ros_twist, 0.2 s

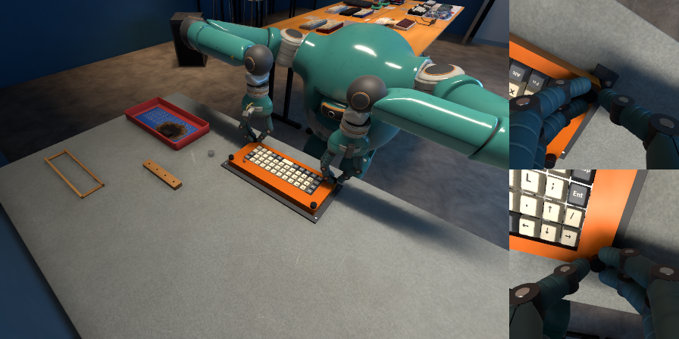R 402 -137 45, 0 -1 -100, 31 -95 1, 7, tips 0 -12 146, 12 12 147, -12 11 147. L 401 137 45, 0 0 -100, -44 90 0, 7, tips 0 12 146, 12 -11 147, -12 -13 148. Base. Camera 889 248 501, -56 -45 -69, -63 77 1

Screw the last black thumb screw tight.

right_twist: {linear: {x: -0.008, y: -0.003, z: 0.004}, angular: {x: 0.00, y: 0.00, z: 1.96}}
right_gripper: {position: 0.014}
right_thumb: {thumb_x: 0.000, thumb_y: -0.019, thumb_z: -0.003}
right_index: {index_x: 0.000, index_y: 0.020, index_z: -0.003}
right_middle: {middle_x: 0.000, middle_y: 0.018, middle_z: -0.003}
left_twist: {linear: {x: -0.004, y: -0.005, z: 0.001}, angular: {x: 0.01, y: 0.00, z: 2.04}}
left_gripper: {position: 0.013}
left_thumb: {thumb_x: 0.000, thumb_y: 0.019, thumb_z: -0.002}
left_index: {index_x: 0.000, index_y: -0.019, index_z: -0.001}
left_middle: {middle_x: 0.000, middle_y: -0.017, middle_z: 0.000}
cmd_vel: {linear: {x: 0.000, y: 0.000}, angular: {z: 0.00}}
